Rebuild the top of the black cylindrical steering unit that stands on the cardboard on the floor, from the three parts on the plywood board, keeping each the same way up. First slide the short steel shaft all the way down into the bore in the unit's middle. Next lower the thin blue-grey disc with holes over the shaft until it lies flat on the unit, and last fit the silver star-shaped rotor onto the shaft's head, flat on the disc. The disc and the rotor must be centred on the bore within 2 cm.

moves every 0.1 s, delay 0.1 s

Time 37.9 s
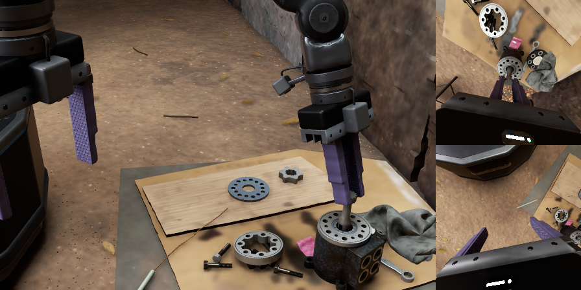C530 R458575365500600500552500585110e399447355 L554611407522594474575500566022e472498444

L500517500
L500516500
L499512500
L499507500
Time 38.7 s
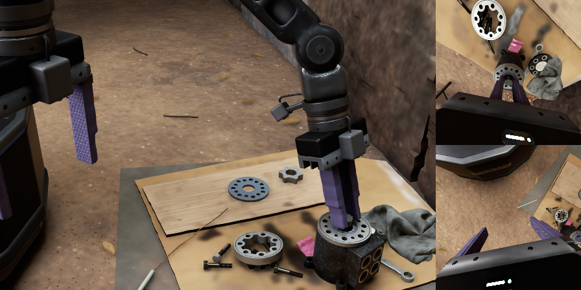C530 R458575365500600500552500585110e399447355 L554622407522594474575500566022e471509443

L499500500500500500513
hold
hold
hold
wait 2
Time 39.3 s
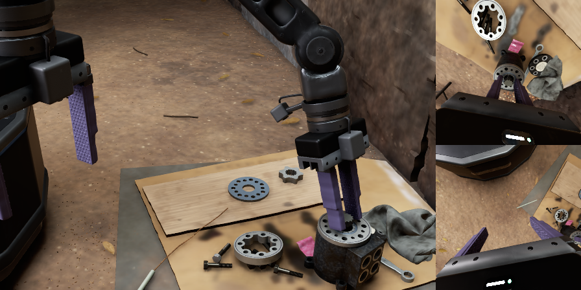C530 R458575365500600500552500585110e399447355 L553622407522594474575501566035e471510443

L499498501500500499505
L496494507500498500500
L491490515500495500513
L483494527500492500500
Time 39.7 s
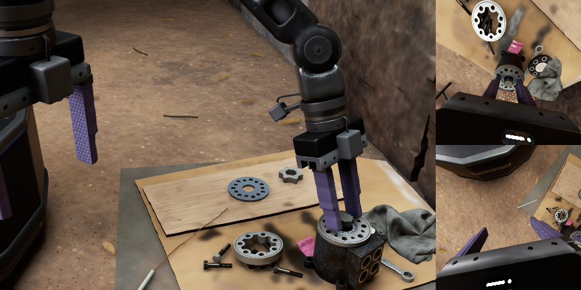C530 R458575365500600500552500585110e399447355 L553621409522594474575500566040e472507444

L476501537500489500517
L473507543501487500500
L472509543501486501517
L472512544500486501500
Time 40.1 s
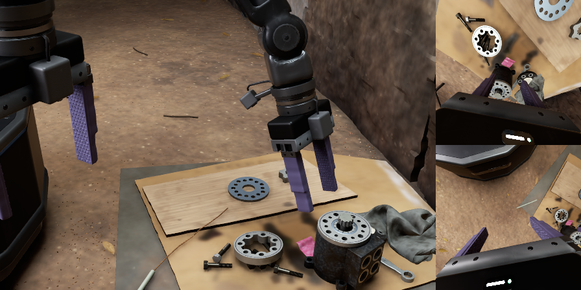C530 R458575365500600500552500585110e399447355 L544622423527594479563500578066e473493452

L472513543500486500517
L472514543500486500500
L473515542501487501516
L474516541501488501500
